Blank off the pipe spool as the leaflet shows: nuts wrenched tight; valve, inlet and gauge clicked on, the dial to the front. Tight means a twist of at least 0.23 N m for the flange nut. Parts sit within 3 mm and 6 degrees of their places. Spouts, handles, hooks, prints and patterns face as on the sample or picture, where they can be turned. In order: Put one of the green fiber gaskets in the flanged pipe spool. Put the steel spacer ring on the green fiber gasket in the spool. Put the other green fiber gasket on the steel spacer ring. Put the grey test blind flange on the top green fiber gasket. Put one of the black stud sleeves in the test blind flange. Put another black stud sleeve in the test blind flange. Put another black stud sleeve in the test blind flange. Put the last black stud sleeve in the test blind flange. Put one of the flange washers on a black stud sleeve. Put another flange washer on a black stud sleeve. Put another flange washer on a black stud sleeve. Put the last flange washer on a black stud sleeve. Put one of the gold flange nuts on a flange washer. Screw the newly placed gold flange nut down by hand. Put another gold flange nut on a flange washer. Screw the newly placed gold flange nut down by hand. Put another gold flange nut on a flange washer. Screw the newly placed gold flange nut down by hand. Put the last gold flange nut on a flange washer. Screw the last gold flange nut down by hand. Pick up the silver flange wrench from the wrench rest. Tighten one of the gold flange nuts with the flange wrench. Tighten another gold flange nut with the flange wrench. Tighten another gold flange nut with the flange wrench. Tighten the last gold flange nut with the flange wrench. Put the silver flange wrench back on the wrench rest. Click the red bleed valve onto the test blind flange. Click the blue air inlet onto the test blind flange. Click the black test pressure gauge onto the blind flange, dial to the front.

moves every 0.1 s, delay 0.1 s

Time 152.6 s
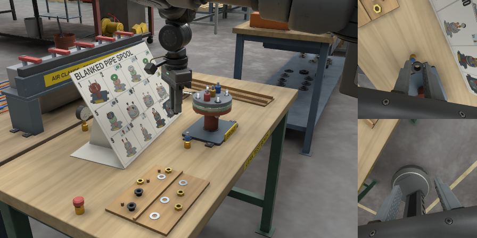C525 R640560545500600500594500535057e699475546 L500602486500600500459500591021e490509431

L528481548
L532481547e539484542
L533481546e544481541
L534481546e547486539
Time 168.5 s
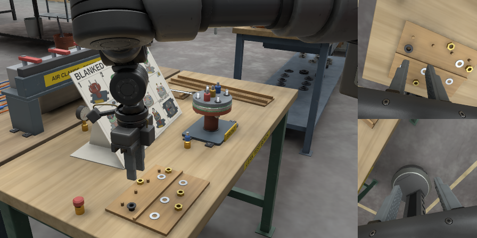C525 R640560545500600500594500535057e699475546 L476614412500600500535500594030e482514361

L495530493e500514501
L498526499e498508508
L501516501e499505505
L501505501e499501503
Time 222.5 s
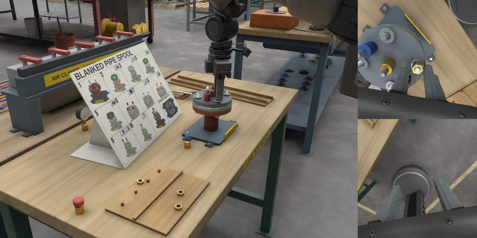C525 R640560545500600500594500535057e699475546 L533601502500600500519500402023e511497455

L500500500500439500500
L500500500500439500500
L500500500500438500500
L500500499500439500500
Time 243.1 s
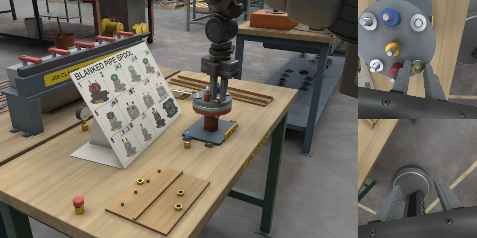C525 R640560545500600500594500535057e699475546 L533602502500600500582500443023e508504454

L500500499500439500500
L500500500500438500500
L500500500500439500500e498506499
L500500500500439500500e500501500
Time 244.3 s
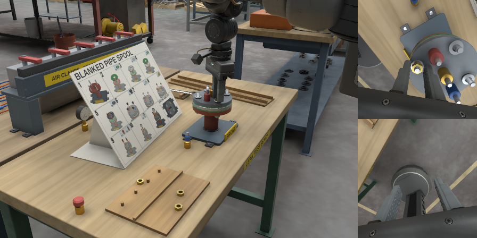C525 R640560545500600500594500535057e699475546 L532602502500600500458500591023e506509453

L500499500500438500500e501499501
L500500499500439500500e501501501
L500500500500443500500
L500500500500463499500
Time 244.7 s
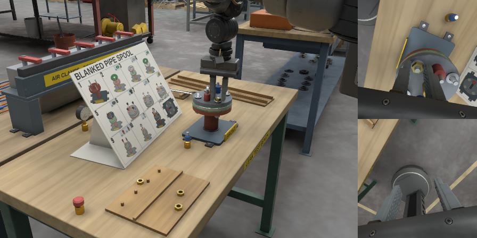C525 R640560545500600500594500535057e699475546 L532602502500600500403500526023e506508453

L500500500500485499496
hold
L500500499500500500496
L500500500500500500496
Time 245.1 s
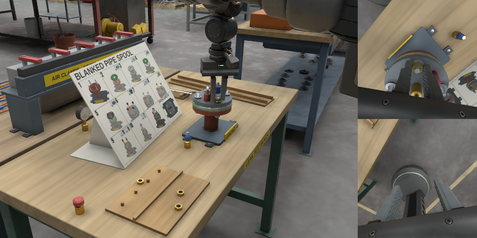C525 R640560545500600500594500535057e699475546 L532602502500600500400500493019e506510452

L500500500
L500500500500500500496
hold
L500500500500501500496
L500500500500504500500
L500500500500523500500
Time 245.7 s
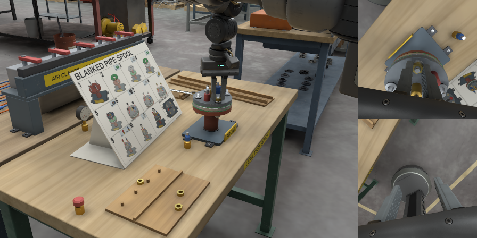C525 R640560545500600500594500535057e699475546 L532602502500600500400500493016e506510452

L500500500500544500500e505488503
L500500500500555500500
L500500500500557500500
L500500500500558500500
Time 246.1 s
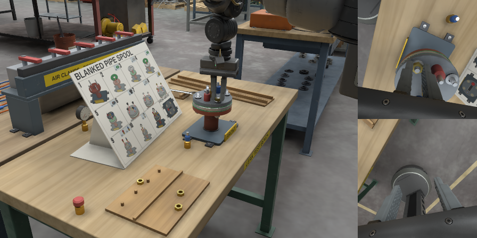C525 R640560545500600500594500535057e699476546 L532602502500600500409500542016e507507453

L500500500500558500500e506485503
L500500500501557500500
L500500500501558500500
L500500500500558500500
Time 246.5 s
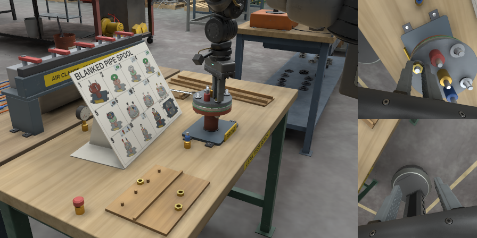C525 R640560545500600500594500535057e699475546 L532602502500600500470500595016e509502454

L500500500500558500500
L500500500500558500500e504493502
L500500500501557500500e500499500
L500500500501558500500e500500500
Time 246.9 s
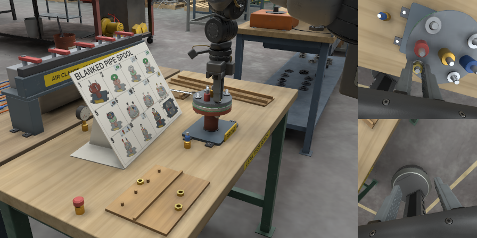C525 R640560545500600500594500535057e699475546 L532602502500600500550500587016e511498455

L500500500501558500500e500501500
L500500500500557500500e500500500
L500500500500557500500e500500500
L500500500500558500500e501500501
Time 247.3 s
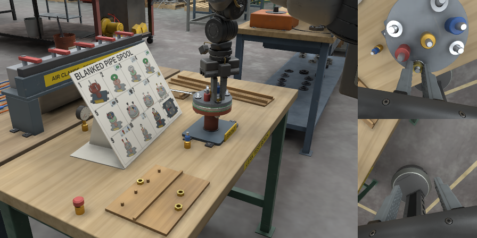C525 R640560545500600500594500535057e699475546 L532602502500600500597500523016e511498455

L500500500500558500500e500500500
L500500500500558500500
L500500500500558500500e499500499
L500500500500558500500
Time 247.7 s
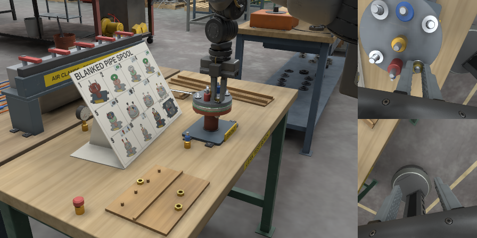C525 R640560545500600500594500535057e699475546 L532602502500600500583500444016e512497456

L500500500500554500500e497505499
L500500500500535500500
L500500500500514499500
hold
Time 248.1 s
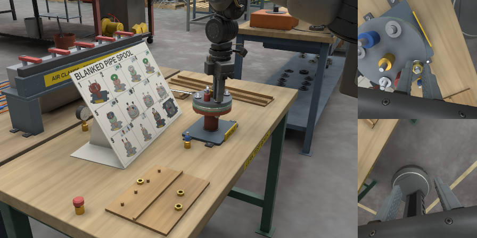C525 R640560545500600500594500535057e699475546 L532602502500600500527500404016e511498455

hold
L500500500500500500510
L500500500500500500508
hold
hold
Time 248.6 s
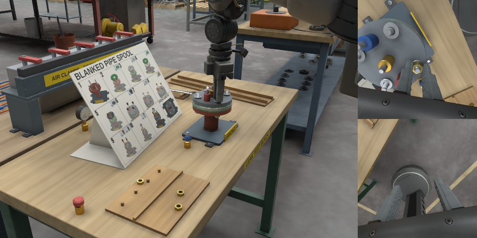C525 R640560545500600500594500535057e699475546 L532602502500600500525500403016e511498455

L500498500
L500487500
L500477498500499500500
L498476492500493500500
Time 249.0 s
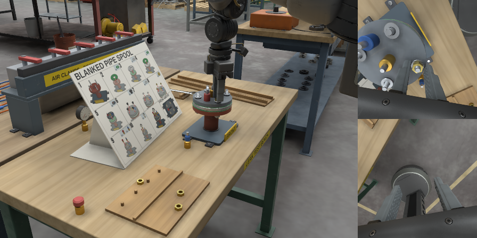C525 R640560545500600500594500535057e699475546 L532601502500600500525500403024e511497455

L494485485500486500500
L489498474500476500500
L485510465500468500500
L484516460500464500500
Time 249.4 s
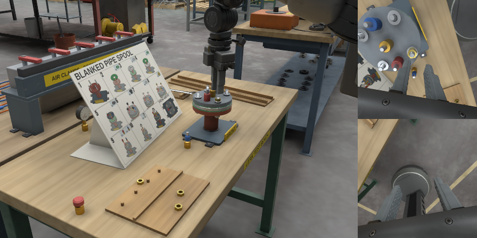C525 R640560545500600500594500535057e699475546 L530594496500600500543500409024e506493449

L483516459500464500500
L484516459500463500500
L485516459500462500500
L485516460499462500500e479512469
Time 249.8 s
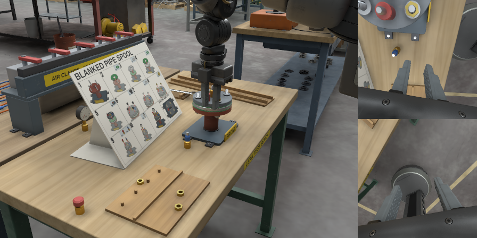C525 R640560545500600500594500535057e699475546 L524601479500600500582500443024e494499436

L484516459499462500500e480512467
L483516459500463500500e482513466
L483516459500463500500
L484516459500463500500
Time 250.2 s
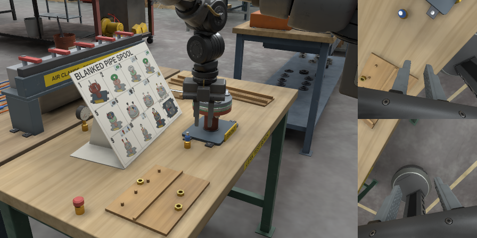C525 R640560545500600500594500535057e699475546 L518607463500600500600500493024e486505422

L484516460500463500500e485520458
L484516460500463500500e487524455
L484516459499463500500e489521454
L484516459500462500500e492514454
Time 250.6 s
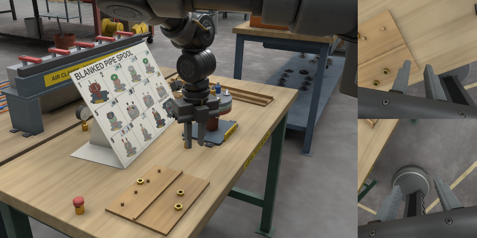C525 R640560545500600500594500535057e699475546 L511614446500600500589500545024e480513404

L484515460500463500500
L486515463500466500500
L487514468500471500500
L492516479500481500500e501515473
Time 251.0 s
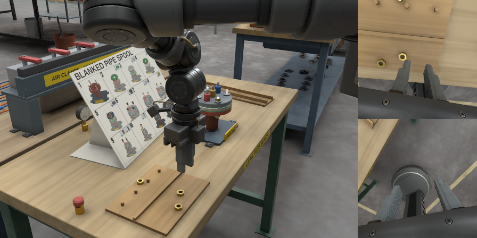C525 R640560545500600500594500535057e699475546 L505621429500600500555500584024e478518385

L495517490500490500500e502517487
L499512497
hold
hold
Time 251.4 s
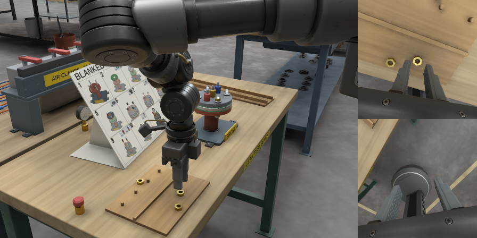C525 R640560545500600500594500535057e699475546 L503627423500600500538500592024e479524378

hold
hold
L499505500
L499511500
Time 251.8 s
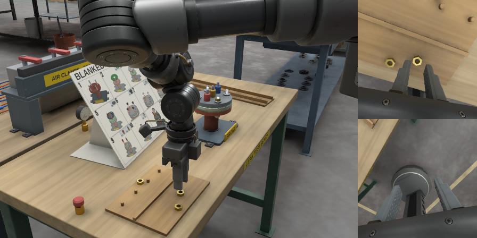C525 R640560545500600500594500535057e699475546 L503627423500600500538500592024e479524378

L500512500
L501510500
L500509500500499500500
L500509500
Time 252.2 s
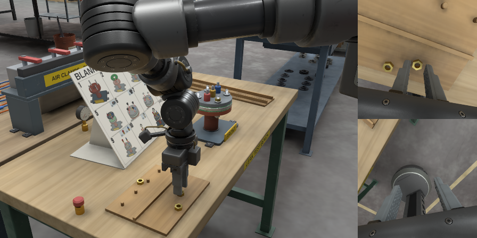C525 R640560545500600500594500535057e699475546 L503631423500600500538500592024e479526379

hold
hold
L500500500
L500500499500500500496
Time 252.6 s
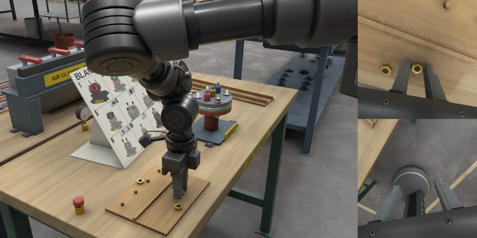C525 R640560545500600500594500535057e699475546 L503634423500600500538500593024e479528380

hold
hold
L500500500500500500496
hold
L500500500500500500496
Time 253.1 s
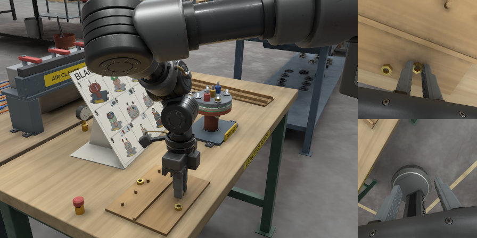C525 R640560545500600500594500535057e699475546 L503634423500600500537500593017e479528379

hold
L500500500500500500496
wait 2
L501489502
L501478505500498500500
L502473518500491500500
L503475531500483500500
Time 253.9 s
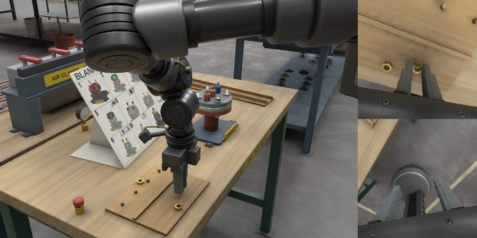C525 R640560545500600500594500535057e699475546 L503629424500600500537500593016e479525379

L503477543499477500500
L503479549499473500500e502488546
L504479553500471500500e505487549
L504479552500471500500e507486547
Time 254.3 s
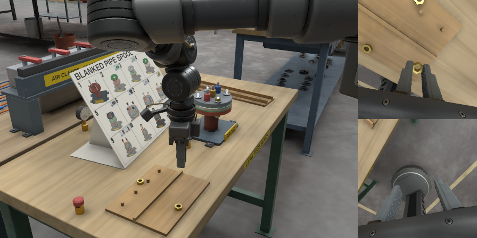C525 R640560545500600500594500535057e699475546 L504620440500600500507500600016e479521393

L504478552500472500500
L504479551500472500500
L505478552500472500500
L505479552500471500500e516485542
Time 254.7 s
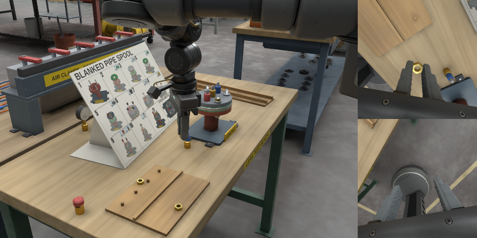C525 R640560545500600500594500535057e699475546 L505611461500600500467500594016e482516412

L507479550500471501500e520480544
L510478550500471501500e522478542
L513478550501472500500e526480542
L516479548501472500500e528485540
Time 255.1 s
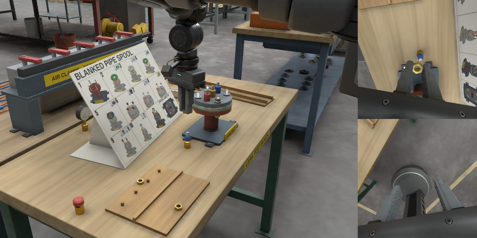C525 R640560545500600500594500535057e699475546 L507602483500600500432500573016e490508430

L519478548500471500500e532483540
L521478547500471500500e535487540
L523478547500471500500e538487538
L524479545501472500500e540488536
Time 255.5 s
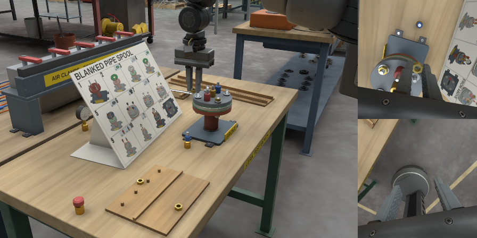C525 R640560545500600500594500535057e699475546 L514593503500600500408501540016e502502447

L523481543501473501500e542492534
L521484539500475501500e544493531
L516497529500482500500e535501524
L510511518501489500500
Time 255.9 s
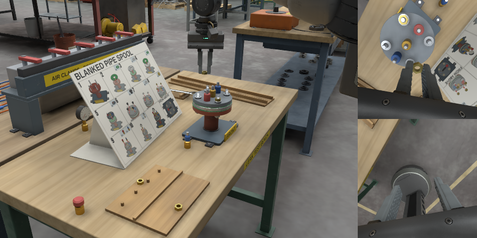C525 R640560545500600500594500535057e699475546 L523585521500600500400500501016e520498462

L504521508500494500500
L500524503
L499523500
L500520500
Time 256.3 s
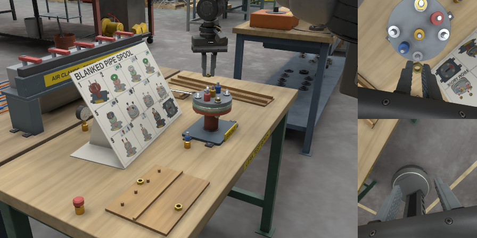C525 R640560545500600500594500535057e699475546 L526592526500600499400500490016e526504467

L500512500
L500504500
hold
L500500499
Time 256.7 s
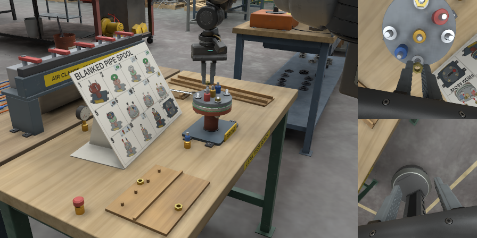C525 R640560545500600500594500535057e699475546 L526597526500600500400500491016e526508468

hold
hold
L500504500
L500507500
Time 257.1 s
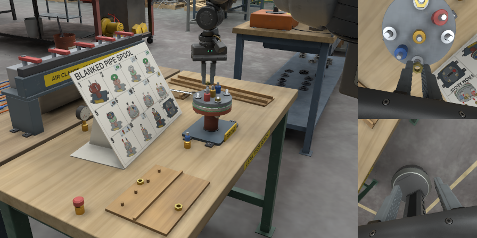C525 R640560545500600500594500535057e699475546 L526597526500600500400500491016e526508468

L500509500
L500508500
L500506499
hold
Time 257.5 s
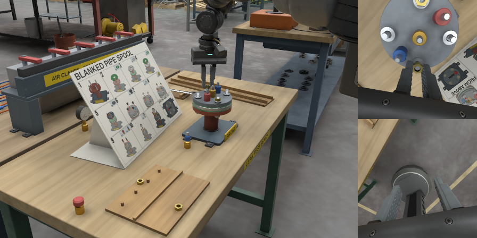C525 R640560545500600500594500535057e699475546 L526601526500600500400500491017e526510468

L500501500
hold
hold
L500501500500523500500
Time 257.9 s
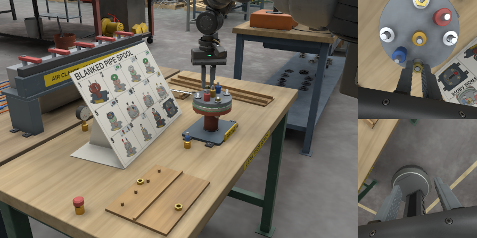C525 R640560545500600500594500535057e699475546 L526601526500600500400500491016e526510468

L500501500500546500500
L500501500500557500500
L500501500500557500500e501494500
L500501500500557500500
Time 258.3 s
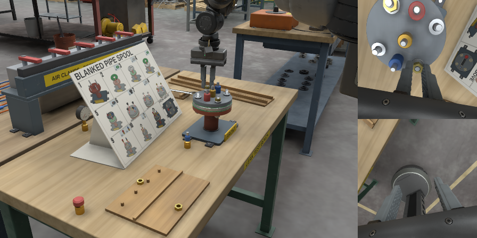C525 R640560545500600500594500535057e699475546 L526601526500600500409500541016e527507468

L500501500500558500500e500500500
L500501500500557500500e499503500
L500501500500557500500
L500501500500557500500e500500500
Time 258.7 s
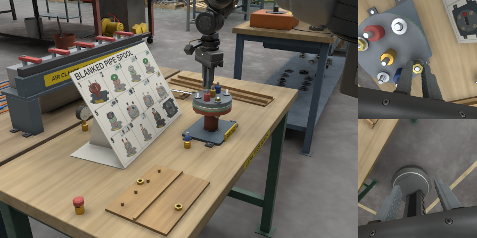C525 R640560545500600500594500535057e699475546 L526601526500600500467500595016e527507468

L500501500500557500500e500502500
L500501500500558500500e500502500
L500501500500558500500e500500500
L500501500500557500500e500501500
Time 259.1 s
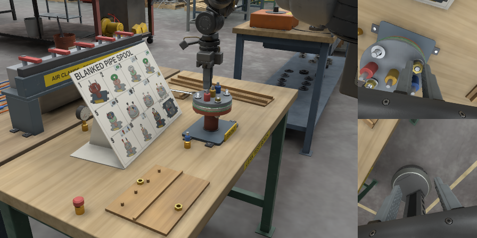C525 R640560545500600500594500535057e699475546 L526601526500600500547500588016e527506468

L500501500500557500500e500500500
L500501500500558500500e500501500
L500501500500557500500e499503500
L500501500500557500500
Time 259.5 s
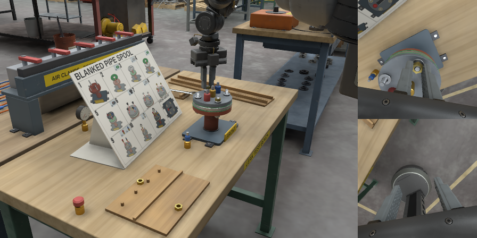C525 R640560545500600500594500535057e699476546 L526601526500600500597500525016e527506468

L500501500500558500500e499502500
L500501500500558500500
L500501500500557500500e500501500
L500501500500557500500e500501500
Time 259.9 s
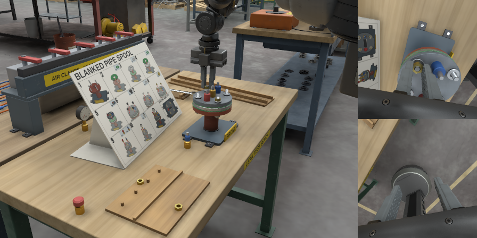C525 R640560545500600500594500535057e699475546 L526601526500600500585500447016e527506468

L500501500500557500500e500502500
L500501500500557500500
L500501500500554500500
L500501500500535500500
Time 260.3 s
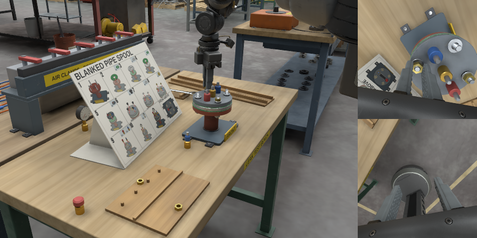C525 R640560545500600500594500535057e699475546 L526601526500600500520500402016e527505468

L500501500500513500500
hold
hold
hold
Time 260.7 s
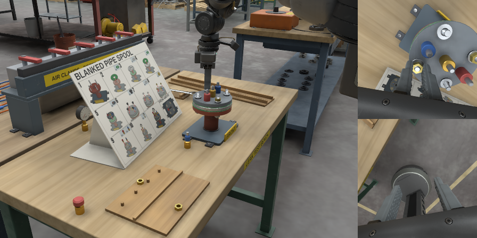C525 R640560545500600500594500535057e699475546 L526601526500600500488500401016e528503468

L500501500500500500510
L500501500500500500507
hold
L500500500
L500499500500486500500
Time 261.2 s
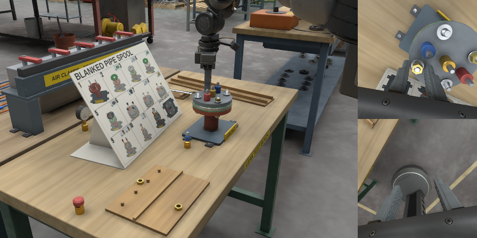C525 R640560545500600500594500535057e699475546 L526602526500600500487500401023e528504468

L500499500500463500500
L500500500500445500500
L500500500500440500500
L499500499500439500500
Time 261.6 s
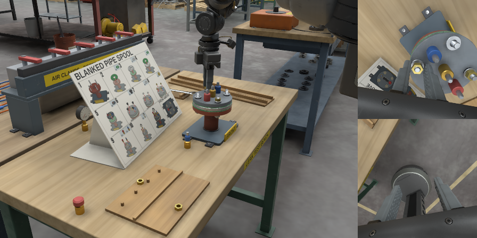C525 R640560545500600500594500535057e699475546 L526601526500600500532500405023e527506468

L499500500500438500500
L500500500500439500500
L501500500500440500500
L500500499500440500500e499503499
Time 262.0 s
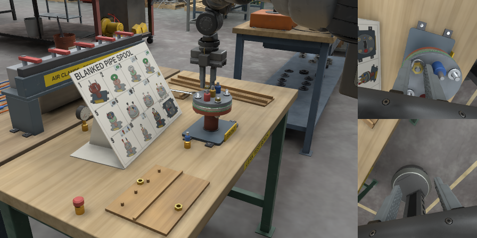C525 R640560545500600500594500535057e699475546 L526601526500600500593500464023e525512468

L500500499500440500500e500500499
L500499500500439500500e500500500
L500500500500438500500e500502501
L500500500500439500500e501499500
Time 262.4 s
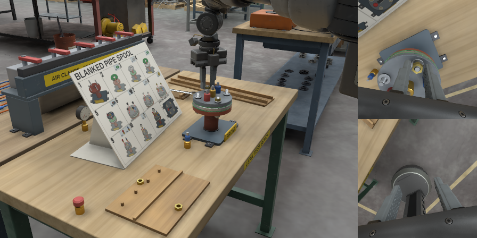C525 R640560545500600500594500535057e699475546 L526601526500600500588500547023e525514468

L500500500500439500500e501498500
L500500500500439500500e501500500
L500500500500439500500e501502500
L500500499500439500500e499500500
